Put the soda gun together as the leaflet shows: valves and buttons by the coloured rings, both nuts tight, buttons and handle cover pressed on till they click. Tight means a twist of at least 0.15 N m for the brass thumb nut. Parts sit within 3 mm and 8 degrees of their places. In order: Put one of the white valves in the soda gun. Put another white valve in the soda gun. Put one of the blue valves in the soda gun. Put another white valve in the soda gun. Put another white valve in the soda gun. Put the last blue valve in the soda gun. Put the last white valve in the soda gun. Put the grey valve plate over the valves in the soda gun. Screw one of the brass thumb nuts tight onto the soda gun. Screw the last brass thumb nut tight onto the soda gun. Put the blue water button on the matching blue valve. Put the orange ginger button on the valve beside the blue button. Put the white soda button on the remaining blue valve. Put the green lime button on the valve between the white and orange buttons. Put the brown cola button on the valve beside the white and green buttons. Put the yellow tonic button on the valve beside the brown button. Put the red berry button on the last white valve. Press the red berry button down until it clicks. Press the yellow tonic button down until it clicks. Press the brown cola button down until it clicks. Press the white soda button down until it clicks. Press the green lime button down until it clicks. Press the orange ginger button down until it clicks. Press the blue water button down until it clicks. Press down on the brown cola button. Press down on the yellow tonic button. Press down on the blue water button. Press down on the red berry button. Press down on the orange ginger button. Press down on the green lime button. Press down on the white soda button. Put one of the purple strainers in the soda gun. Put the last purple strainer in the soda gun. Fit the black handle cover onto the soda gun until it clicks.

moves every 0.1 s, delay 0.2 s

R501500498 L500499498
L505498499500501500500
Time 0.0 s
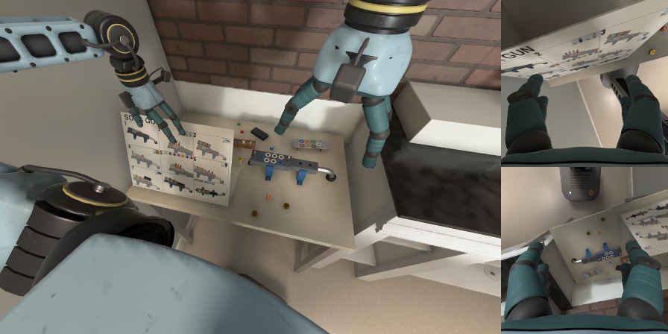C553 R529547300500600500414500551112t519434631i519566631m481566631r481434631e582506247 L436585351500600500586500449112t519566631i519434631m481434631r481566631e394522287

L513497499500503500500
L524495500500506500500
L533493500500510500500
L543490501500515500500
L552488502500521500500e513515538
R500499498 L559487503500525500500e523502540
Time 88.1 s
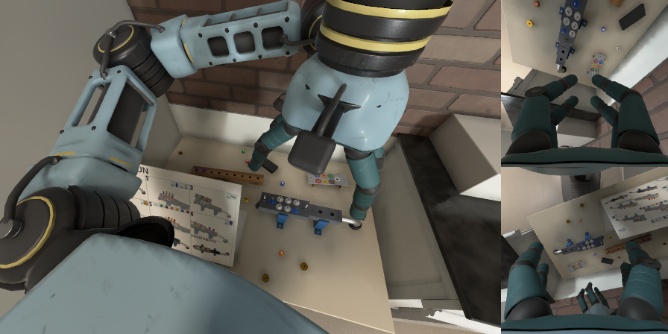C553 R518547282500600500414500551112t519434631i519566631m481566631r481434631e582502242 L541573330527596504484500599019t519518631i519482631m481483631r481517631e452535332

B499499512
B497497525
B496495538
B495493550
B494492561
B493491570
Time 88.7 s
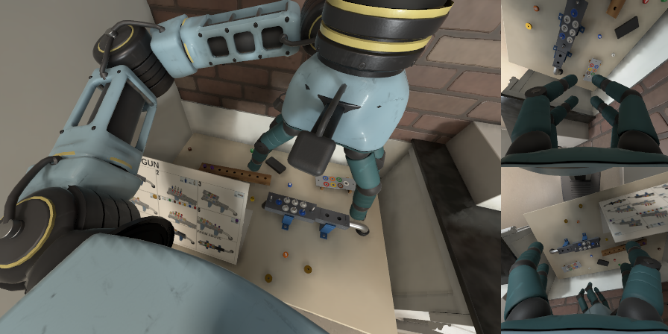C553 R518547282500600500414500551112t519434631i519566631m481566631r481434631e582501240 L541573329527596504484500599019t519518631i519482631m481483631r481517631e453535333

B492490576
B492490579
B492489581
B492490580
B493490576
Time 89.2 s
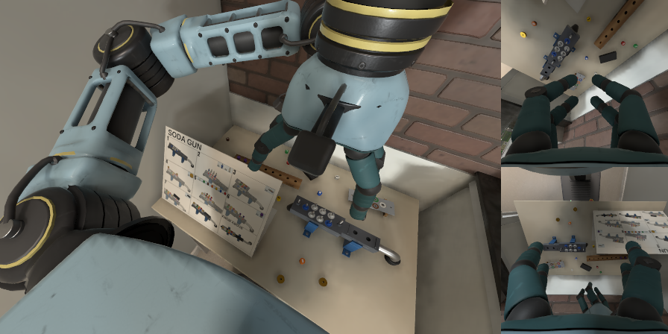C553 R518547282500600500414500551112t519434631i519566631m481566631r481434631e582501239 L541573330527596504484500599019t519518631i519482631m481483631r481517631e455535334

B493491570
B494492562
B495493552
B496495540
B497496528
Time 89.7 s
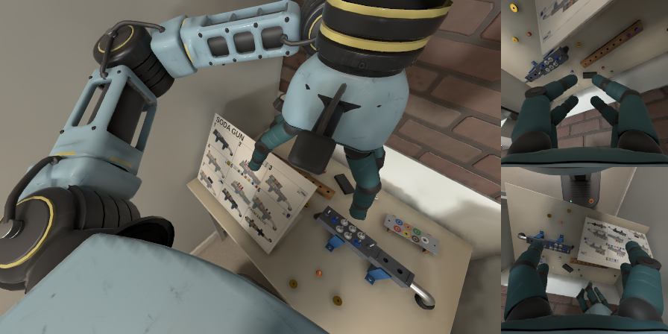C553 R518547282500600500414500551112t519434631i519566631m481566631r481434631e582502240 L541573330527596504484500599019t519518631i519482631m481483631r481517631e454535333

B498498514
hold
hold
hold
hold
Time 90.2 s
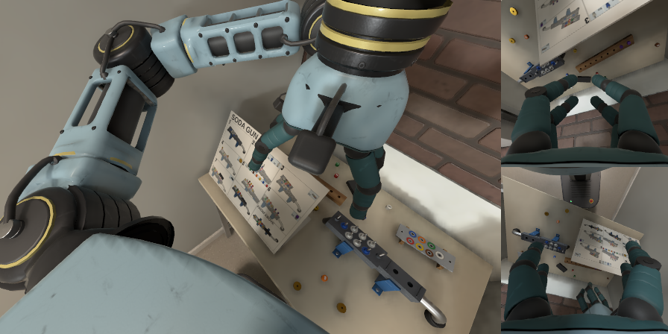C553 R518547282500600500414500551112t519434631i519566631m481566631r481434631e582502242 L541573330527596504484500599019t519518631i519482631m481483631r481517631e452535332

hold
Rt500508500i500492500m500492500r500508500 L496499500
R501500498t500512500i500488500m500488500r500512500 L493499502
R507505499500501500500t500511500i500489500m500489500r500511500 L493499503
R514511499500503500500t500511499i500489499m500489499r500511499
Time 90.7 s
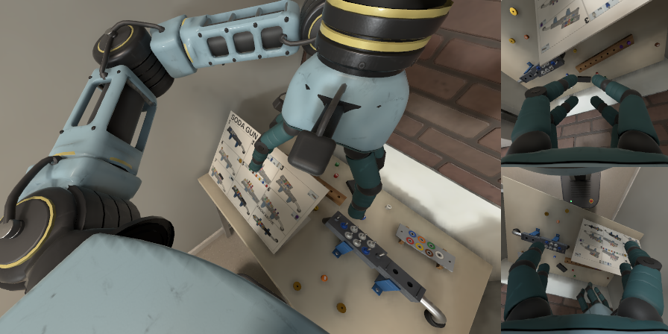C553 R518547282500600500414500551108t519439632i519562632m481562632r481438632e582501242 L541573330527596504484500599019t519518631i519482631m481483631r481517631e451535332

R524518500500506500500t500511500i500489500m500489500r500511500
R534525499500509500500t500507500i500494500m500494500r500506500
R544532499500512500500t500509500i500486500m500486500r500514500
R552539499500515500500t500503500i500496500m500496500r500504500e537517480
R559544500500519500500t500505500i500493500m500493500r500507500
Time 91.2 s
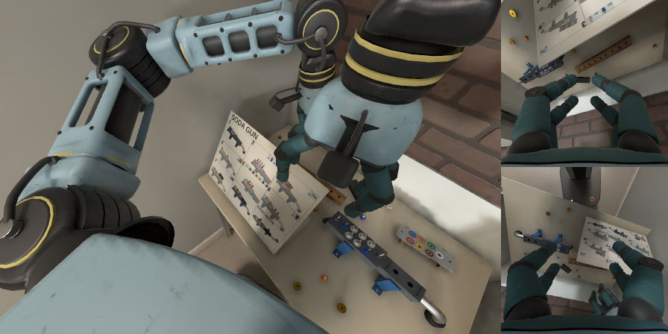C553 R526552282500600500418500557077t519455631i519547631m481547631r481453631e587504240 L539573331527596504484500599019t519518631i519482631m481483631r481517631e450535332

R563548500500523500500t500499500i500501500m500501500r500499500
R564549500500526499500
R565550500500527499500
R565550500500529499500e530526472
R564549500500530499500e526525472
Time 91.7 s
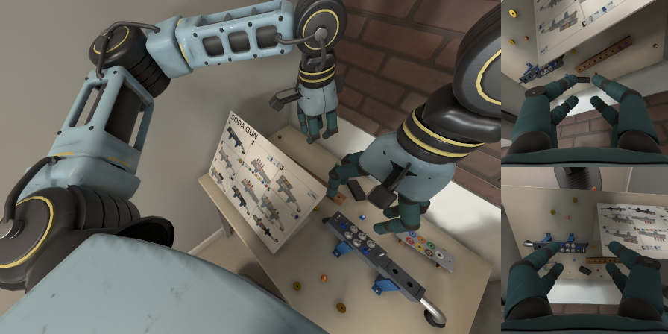C553 R548570283499600500436500577068t519458631i519542631m481542631r481458631e602512231 L539573331527596504484500599019t519518631i519482631m481483631r481517631e449535332

R564549500500531499500e522525474
R563548500500531499500e520526475
R563548501500531499500e517526478
R563548501500531499500e515525480
R563548501501532499500
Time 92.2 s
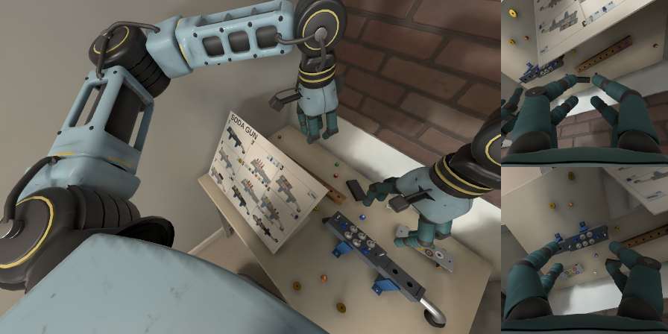C553 R571587283499600500468500595069t519457631i519542631m481542631r481458631e613523220 L539573331527596504484500599019t519518631i519482631m481483631r481517631e449535332

R564548501501532498500e512529486
R564548501500532498500e511531489
R565549501500531498500
R565549501500530499500e507531497
R566550501500529499500e505529499
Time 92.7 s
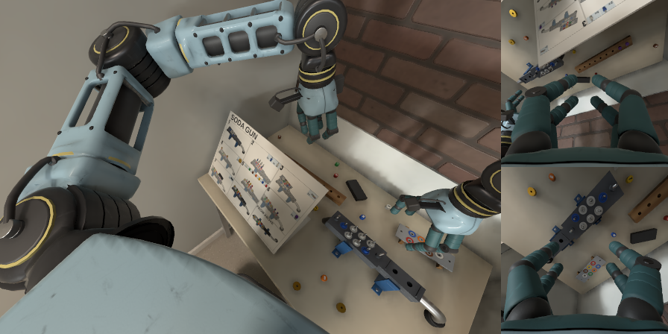C553 R598608284499600500513500599069t519457631i519542631m481542631r481458631e618533213 L539573331527596504484500599019t519518631i519482631m481483631r481517631e449535332

R566550501501528499500
R567550502501527498500
R564547502501524498500
R561545502500521498500
R553539501501517499500
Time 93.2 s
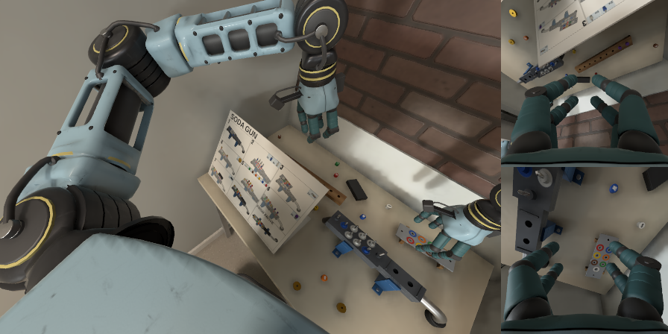C553 R620625284499600500546501589069t519457631i519542631m481542631r481458631e620544212 L539572331527596504484500599019t519518631i519482631m481483631r481517631e449535332

R546533501501513499500
R536526501501510499500 L498500499
R527519502501507498500
R517511502
hold
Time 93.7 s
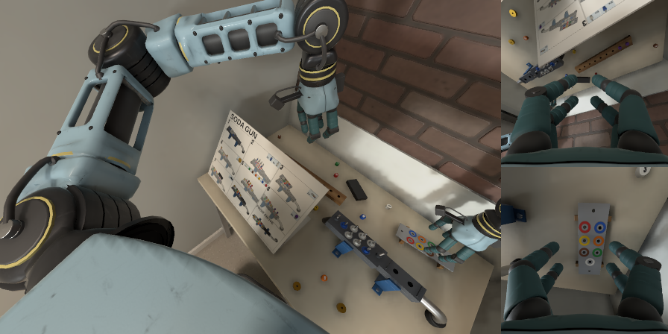C553 R642642284499600500566501575069t519457631i519542631m481542631r481458631e619552219 L539572331527596504484500599019t519518631i519482631m481483631r481517631e449535332

hold
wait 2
R499499500500500500500
hold
hold
R498499499 L498500500
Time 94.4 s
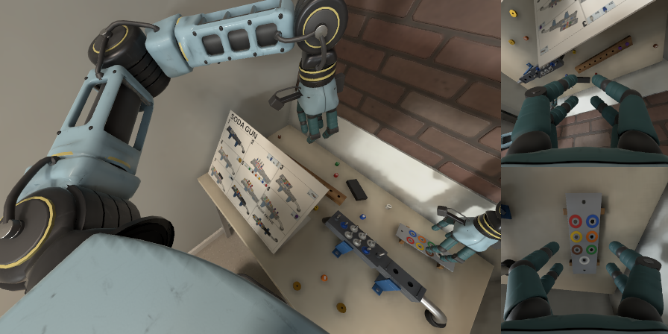C553 R645644285500600500568500574069t519457631i519542631m481542631r481458631e619554221 L539572331527596504484500599019t519518631i519482631m481483631r481517631e449535332

hold
hold
hold
R498508501
R497516502
R496523502e495510514
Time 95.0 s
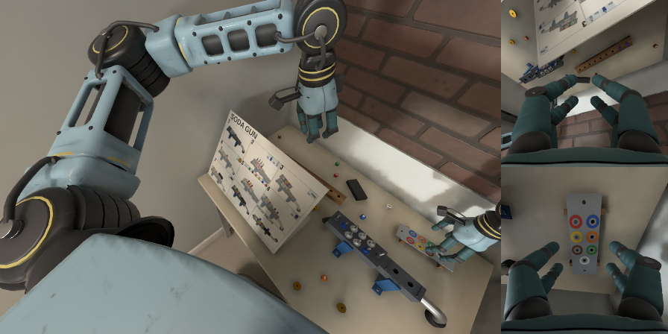C553 R645644285500600500568500574069t519457631i519542631m481542631r481458631e619554221 L539572331527596504484500599019t519518631i519482631m481483631r481517631e449535332

R497525502
R498522500
R498520500
R498515499
R498511500
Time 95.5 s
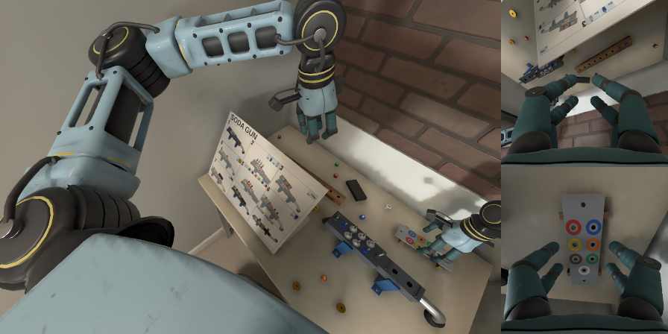C553 R645653286500600500568500574069t519457631i519542631m481542631r481458631e617559225 L539573331527596504484500599019t519518631i519482631m481483631r481517631e449535332

R498507499
hold
hold
hold
hold
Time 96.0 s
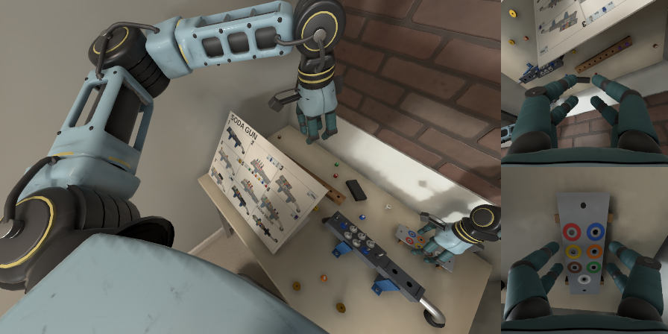C553 R644658286500600500568500574069t519457631i519542631m481542631r481458631e617562226 L539573331527596504484500599019t519518631i519482631m481483631r481517631e449535332

hold
hold
R499498500
R498498500
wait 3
Rt500505500i500496500m500496500r500504500
hold
Rt500505500
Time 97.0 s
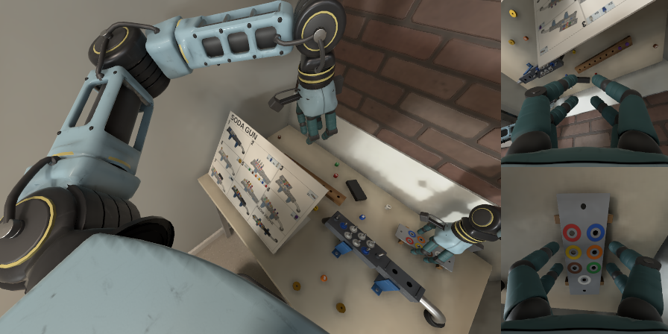C553 R644657286500600500568500574069t519457631i519542631m481542631r481458631e617562226 L539573331527596504484500599019t519518631i519482631m481483631r481517631e449535332

Rt500505500i500496500m500496500r500504500
Rt500505500i500495500m500495500r500505500
Rt500505500
Rt500505500i500495500m500495500r500505500
Rt500500499i500500499m500495500r500505500
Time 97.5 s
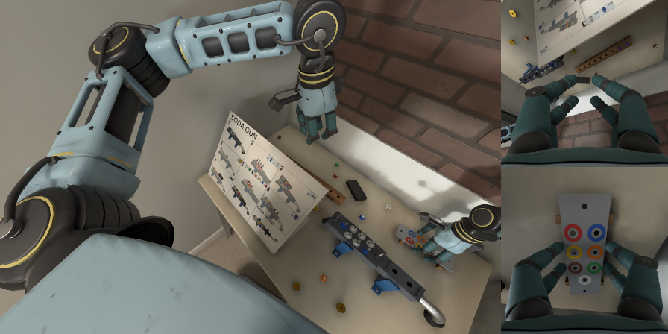C553 R644657286500600500568500574056t519465631i519537631m481537631r481463631e617562226 L539573331527596504484500599019t519518631i519482631m481483631r481517631e449535332

Rt500501500i500499500m500499500r500501500
Rt500506499i500491499m500492499r500508499
Rt500512498i500483497m500484497r500515497
Rt500515497i500478495m500478495r500521495
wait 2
R499492500500499500500
R498485500500497500500
R496478500500491500500
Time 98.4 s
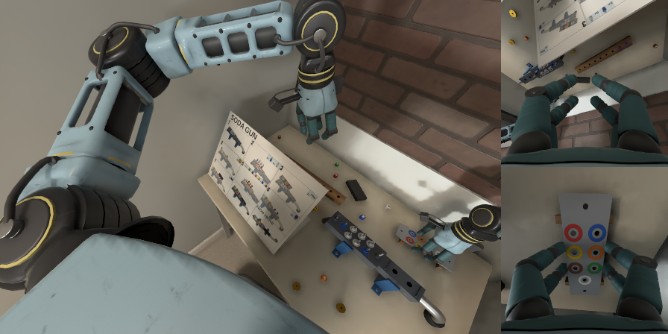C553 R644657286500600500568500574051t519468631i519534631m481534631r481467631e617562226 L539573331527596504484500599019t519518631i519482631m481483631r481517631e449535332

R492475500500483500500 L498499499
R486473502500474500500
R480472503500466500500
R475473504500460500500e503484495
R472475505500455500500
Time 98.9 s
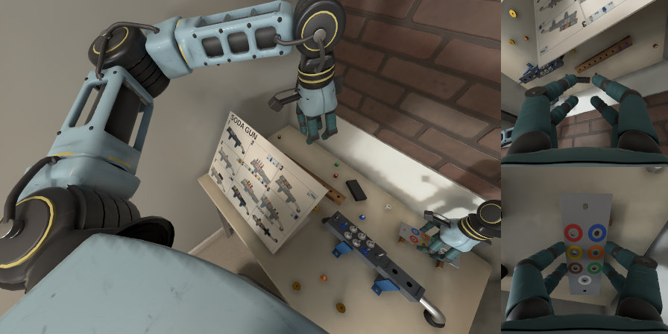C553 R643650286500600500556500583051t519468631i519534631m481534631r481467631e618558223 L539573331527596504484500599019t519518631i519482631m481483631r481517631e449535332

R471477505499452500500
R471479505499451500500
R471481505500450500500
R472483505500450500500e500493500
R472484505500450500500e499492503
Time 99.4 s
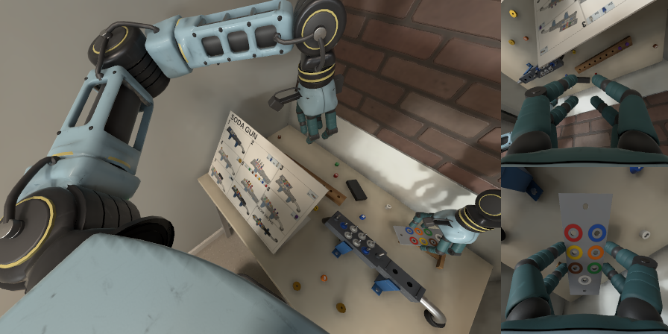C553 R633641289500600500501500600051t519468631i519534631m481534631r481467631e619552221 L539573331527596504484500599019t519518631i519482631m481483631r481517631e449535332

R472484505500450500500e499492504
R472485505500449500500e499494503
R472485505500449500500e499495504
R471486505499449500500e498494506
R471487505499449500500e498495506
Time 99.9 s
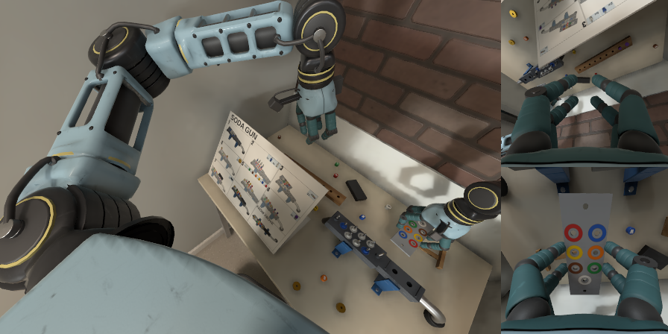C553 R624636291500600500443500582051t519468631i519534631m481534631r481467631e619549220 L539573331527596504484500599019t519518631i519482631m481483631r481517631e449535332

R470487505500450500500e498496507
R469488505500450500500e497495509
R468489505500450500500
R467490506500451500500
R466491506500453500500
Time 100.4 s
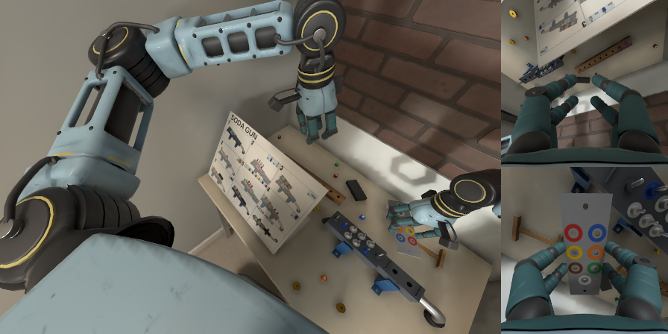C553 R612630293500600500402500521051t519468631i519534631m481534631r481467631e619547222 L539573331527596504484500599019t519518631i519482631m481483631r481517631e449535332

R465493506500456500500
R466494506500461500500
R469496505500467500500e494497517
R473497504500475501500
R479498503500482501500
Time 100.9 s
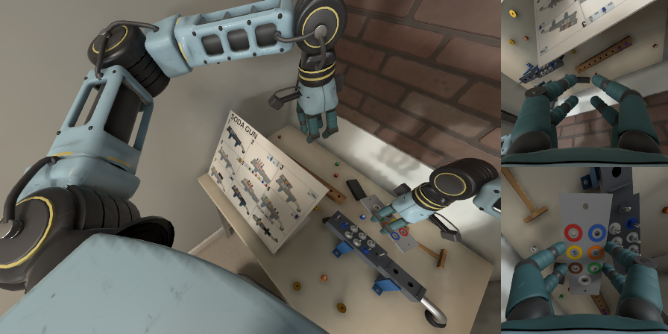C553 R600626296501600500406501465051t519468631i519534631m481534631r481467631e617545226 L539572331527596504484500599019t519518631i519482631m481483631r481517631e449535332

R486499502500489501500
hold
R497499500500498500500
hold
R499499499
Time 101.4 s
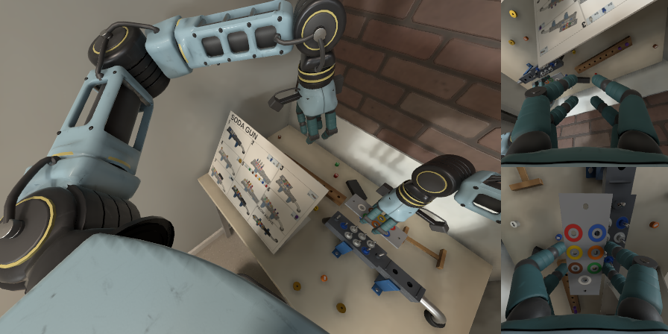C553 R591626298500600500421500439051t519468631i519534631m481534631r481467631e616545230 L539573331527596504484500599019t519518631i519482631m481483631r481517631e449535332

hold
R498499498
R496499496
R492500492
R486501488500499500500
R482501484
R480502482
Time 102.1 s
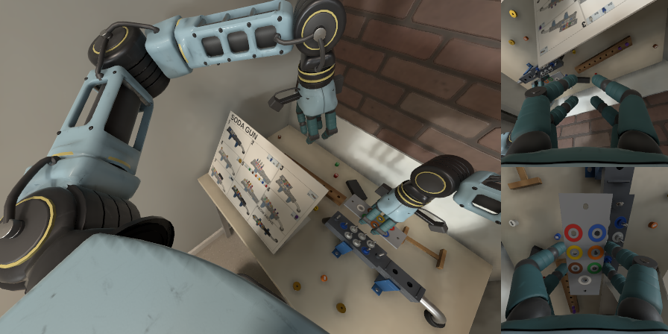C553 R590626297500600500421500438051t519468631i519534631m481534631r481467631e616545229 L539573331527596504484500599019t519518631i519482631m481483631r481517631e449535332

R480502482
R482504484
R485505487500499500500
R490506491
R494506495
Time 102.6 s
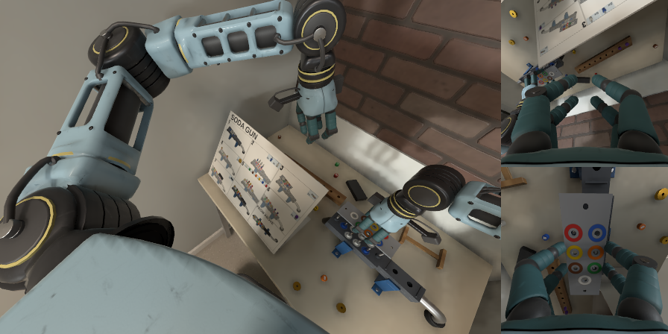C553 R584627291500600500422500438051t519468631i519534631m481534631r481467631e617545227 L539573331527596504484500599019t519518631i519482631m481483631r481517631e449535332

R497507497
R498508498
R499511499
R499513499e498503506
R499514499
